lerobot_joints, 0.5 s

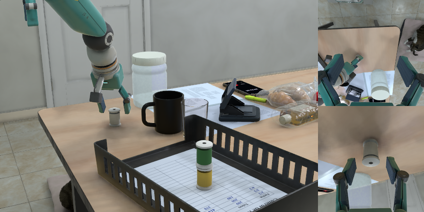R joints -29 70 74 -10 25 -25, 570 169 50, 21 37 -91, -87 50 0, 58. L joints -7 4 116 -22 65 17, 383 236 278, 0 0 -100, 0 100 0, 96. Torso joints 522. Camera 320 -944 433, 30 90 -32, 95 -33 -2
{"right_j1.pos": -28.9, "right_j2.pos": 69.6, "right_j3.pos": 73.6, "right_j4.pos": -9.6, "right_j5.pos": 25.5, "right_j6.pos": -25.3, "right_grip.pos": 60, "left_j1.pos": -7.0, "left_j2.pos": 4.2, "left_j3.pos": 115.5, "left_j4.pos": -22.1, "left_j5.pos": 64.6, "left_j6.pos": 17.3, "left_grip.pos": 100, "t1.pos": 521.8}

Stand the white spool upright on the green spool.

{"right_j1.pos": -28.1, "right_j2.pos": 72.4, "right_j3.pos": 73.3, "right_j4.pos": -10.7, "right_j5.pos": 22.7, "right_j6.pos": -24.3, "right_grip.pos": 46, "left_j1.pos": -7.0, "left_j2.pos": 4.2, "left_j3.pos": 115.6, "left_j4.pos": -22.1, "left_j5.pos": 64.6, "left_j6.pos": 17.3, "left_grip.pos": 100, "t1.pos": 521.9}
